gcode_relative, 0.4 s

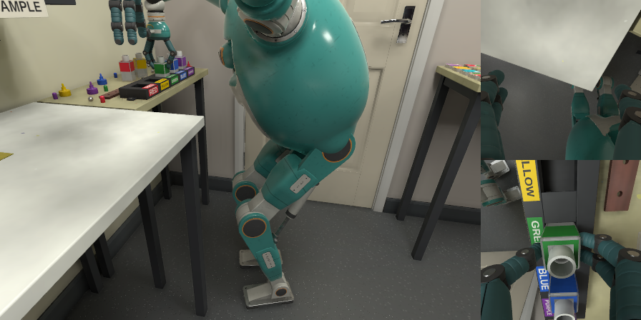R 393 -267 874, 1 -2 -100, 95 -30 1, 38, tips 0 -27 145, 12 27 146, -12 27 147. L 357 240 1015, 0 0 -100, 0 -100 0, 126, tips 0 75 145, 12 -74 147, -12 -74 147. Base. Camera 210 879 1056, -9 -88 -46, -100 10 1

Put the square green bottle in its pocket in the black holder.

T1 G91 G1 X-0.4 Y0.1 Z0.4 A-0.1 B0.0 C-0.5 S43.5
T1 M100 (thumb) 0.0 -14.5 2.7
T1 M100 (index) 0.0 11.9 1.8
T1 M100 (middle) 0.0 11.7 1.7
